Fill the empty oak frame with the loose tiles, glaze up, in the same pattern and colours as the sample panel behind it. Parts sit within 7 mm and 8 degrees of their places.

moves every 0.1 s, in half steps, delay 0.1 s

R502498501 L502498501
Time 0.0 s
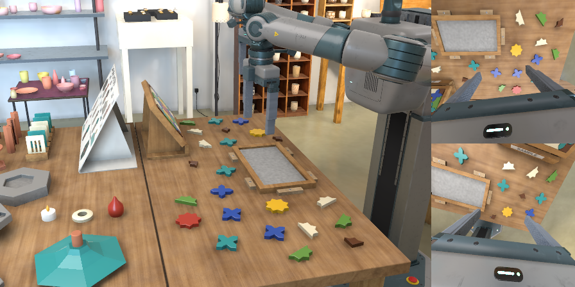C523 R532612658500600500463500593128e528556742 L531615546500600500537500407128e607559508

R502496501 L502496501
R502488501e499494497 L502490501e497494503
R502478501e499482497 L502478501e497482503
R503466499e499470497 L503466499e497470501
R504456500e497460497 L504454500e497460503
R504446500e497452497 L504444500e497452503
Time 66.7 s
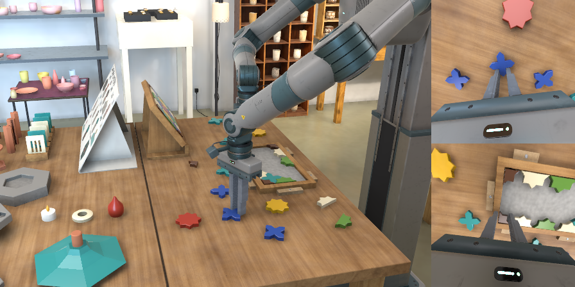C523 R529668625501600501523500403031e534586708 L518672523501600500435500576019e569550483

R499468502e487484503 L502462501
R492456521500498500500e486470523 L508438515499504502500
R481456555500494500500e490458553 L519422538499508502500
R469468591500490500500e501448583 L538428574500516500500
R458480617498486499500e510442602 L553448611500524500500
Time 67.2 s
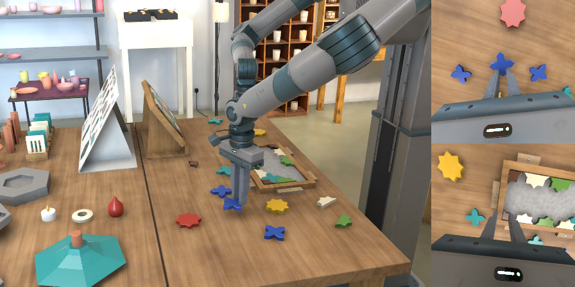C523 R526661631500600501526500403031e532581715 L520662528500600500438500578019e569544480

R458494617498486499500e517446598 L566470640499530498500
R464508602500488500500e519458577 L573486654501532498500
R475514570 L577494659501534498500
R488516538 L579498660500534500500
R496514515 L580498658500534500500
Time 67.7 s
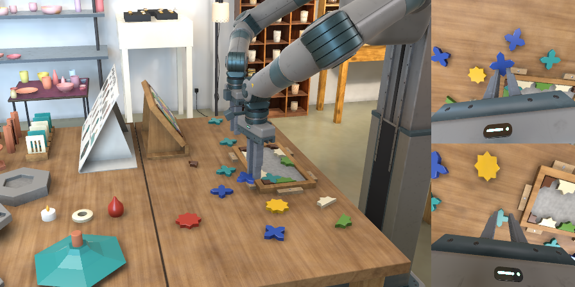C523 R519662649501600500533500406031e535573729 L534658557501600499456501590019e560546490

R501512504 L578498658502534501500
R501510502 L570502641502530499500
R502508501 L558510617502524501500
L541514579502518501500
L524516544
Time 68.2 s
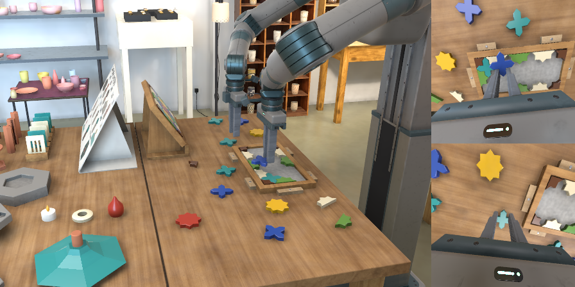C523 R519665650501600500533500406031e536574730 L546659584500600500474500597019e551555508

L510514517
L505512503
L504510501500500500500
R502498499 L502506501
L502504501
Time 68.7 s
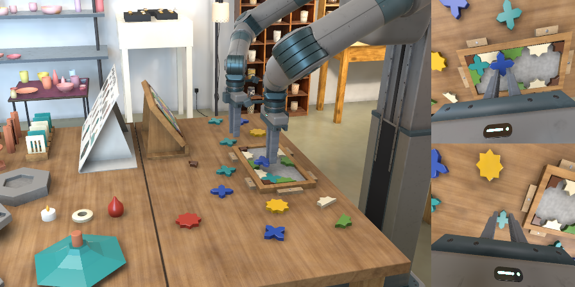C523 R519665650501600500533500406031e536574729 L547662586500600500477500597019e551557510

hold
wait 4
R502498499 L503498497
R503498497
hold
hold
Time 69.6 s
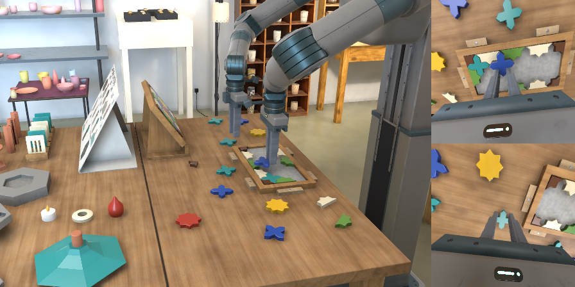C523 R519665650501600500533500406031e536574729 L547663586500600500476500597019e551557510

hold
hold
R502508499 L502504499
R502518499499500502500 L502510499
R502528499 L502518501499498502500
R502530499 L502522501
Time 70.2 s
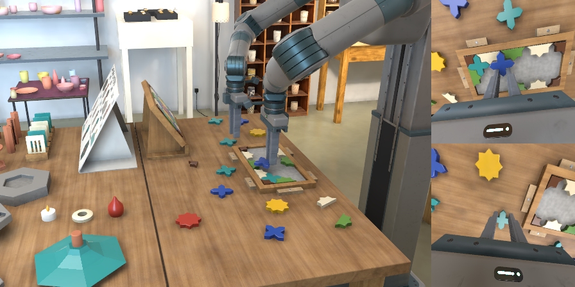C523 R519666649500600500533500406031e537575729 L547664586500600500476500597019e551558510

R502528499 L502522501
R502522499 L502522499500500500500
R502514499 L502518499
R502508499 L502514499
L502508499
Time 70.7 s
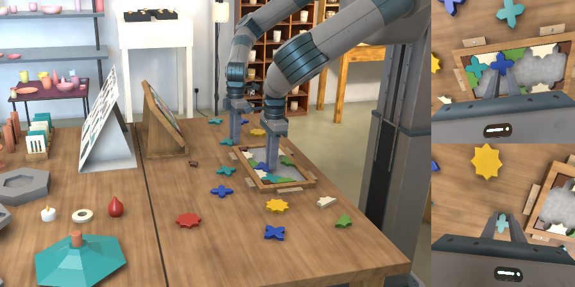C523 R519671649500600500533500406031e537577728 L547668586500600500476500597019e552561511

L502504499
hold
hold
R501498498500500500469 L502500499500500500510
L502500499500500500508
hold
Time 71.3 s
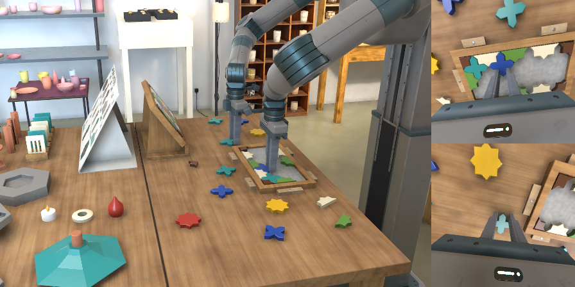C523 R519672649500600500533500406019e537577728 L547669586500600500476500597027e552561511

hold
R502494501 L502494499
R502476501 L501474498
R505452497 L493452488
R514430479 L468446456
